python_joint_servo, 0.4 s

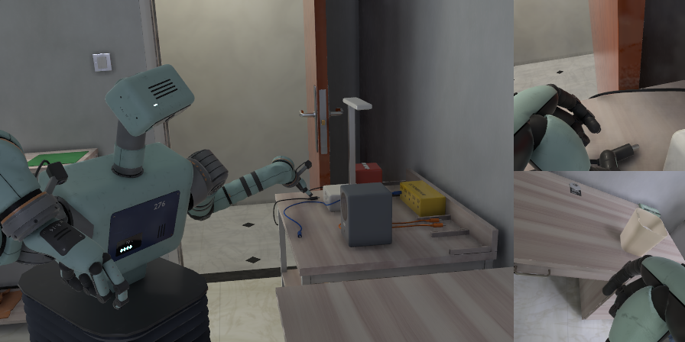R joints 100 107 -52 106 141 -90 55, 507 -334 273, -14 24 -96, 98 14 -10, 37, tips 13 5 95, 12 73 96, 5 37 62. L joints -27 27 73 108 44 -89 129, 68 776 22, 40 50 -77, 77 -63 0, 12, tips 14 -22 90, 15 -57 91, 5 -36 62. Torso joints 94. Base. Camera 1031 -632 574, -63 73 -26, 77 64 -6
right.servo_j([1.737, 1.871, -0.908, 1.857, 2.453, -1.571, 0.953])
right.gripper.move(0.037)
right.move_thumb(0.013, 0.005, 0.095)
right.move_index(0.012, 0.073, 0.096)
right.move_middle(0.005, 0.037, 0.062)
left.servo_j([-0.477, 0.477, 1.281, 1.882, 0.776, -1.545, 2.253])
left.gripper.move(0.012)
left.move_thumb(0.014, -0.022, 0.090)
left.move_index(0.015, -0.057, 0.091)
left.move_middle(0.005, -0.036, 0.062)
torso.move(0.094)
base.move(0.000, 0.000, 0.000)

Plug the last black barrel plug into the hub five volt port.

right.gripper.move(0.038)
right.move_middle(0.005, 0.037, 0.063)
left.servo_j([-0.437, 0.482, 1.237, 1.821, 0.702, -1.481, 2.240])
left.move_index(0.014, -0.057, 0.091)
